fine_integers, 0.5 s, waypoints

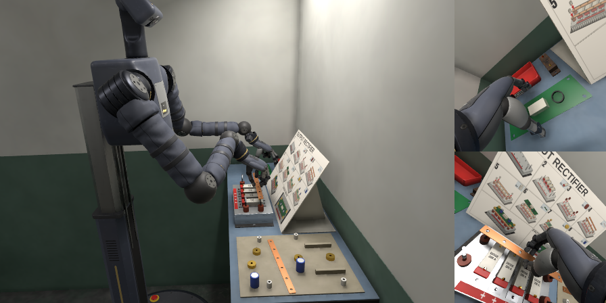R 450 76 958, 2 3 -100, 100 5 2, 14, tips 15 32 124, 24 61 125, 6 60 125, -10 43 56, -22 41 51. L 515 433 898, 0 0 -100, -100 -3 0, 94, tips 15 8 124, 24 -101 125, 6 -101 125, -10 -40 66, -22 -39 60. Base. Camera 369 -1039 1475, -3 95 -32, 100 2 -4
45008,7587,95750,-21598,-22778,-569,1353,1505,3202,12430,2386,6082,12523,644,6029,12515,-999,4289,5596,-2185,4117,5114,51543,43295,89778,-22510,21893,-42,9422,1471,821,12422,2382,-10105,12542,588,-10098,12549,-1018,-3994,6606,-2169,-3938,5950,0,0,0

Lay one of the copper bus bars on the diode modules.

44973,7570,93783,-21595,-22781,-579,0,1573,4446,12031,2232,5570,12314,599,5452,12270,-1030,4231,5623,-2124,4076,5146,51541,43273,89788,-22508,21892,-40,9416,1458,823,12427,2378,-10100,12544,583,-10173,12546,-1027,-4018,6550,-2121,-3945,5930,2,0,2
